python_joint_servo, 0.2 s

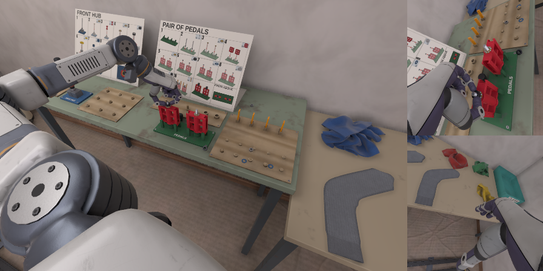R joints 62 101 -41 120 -89 71 -156, 424 -441 254, 0 0 -100, 100 0 0, 96, tips 15 -12 123, 21 106 124, 4 106 125, -13 107 122, -28 104 102. L joints 105 106 -104 98 109 -62 -42, 395 559 106, 0 1 -100, -88 48 1, 5, tips 19 -33 107, 18 -60 108, 7 -45 63, -11 -43 56, -22 -42 51. Torso joints 678. Base. Head 47 46. Camera 103 59 535, 47 51 -72, 74 -68 0
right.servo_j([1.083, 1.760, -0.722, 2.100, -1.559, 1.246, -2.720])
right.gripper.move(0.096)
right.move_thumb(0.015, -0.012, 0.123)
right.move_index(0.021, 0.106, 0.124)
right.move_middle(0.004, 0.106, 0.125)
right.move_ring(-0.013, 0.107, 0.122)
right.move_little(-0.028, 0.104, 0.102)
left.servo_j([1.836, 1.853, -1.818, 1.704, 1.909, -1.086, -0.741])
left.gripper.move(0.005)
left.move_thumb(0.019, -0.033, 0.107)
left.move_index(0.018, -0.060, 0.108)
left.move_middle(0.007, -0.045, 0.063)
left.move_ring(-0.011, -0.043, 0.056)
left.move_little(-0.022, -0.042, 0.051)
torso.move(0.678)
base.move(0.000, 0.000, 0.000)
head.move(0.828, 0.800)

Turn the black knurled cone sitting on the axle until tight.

right.servo_j([1.083, 1.756, -0.719, 2.099, -1.562, 1.250, -2.718])
left.servo_j([1.840, 1.713, -1.866, 1.484, 2.155, -1.329, -1.289])
left.gripper.move(0.000)
left.move_thumb(0.021, -0.057, 0.091)
left.move_index(0.023, -0.036, 0.090)
left.move_ring(-0.011, -0.044, 0.055)
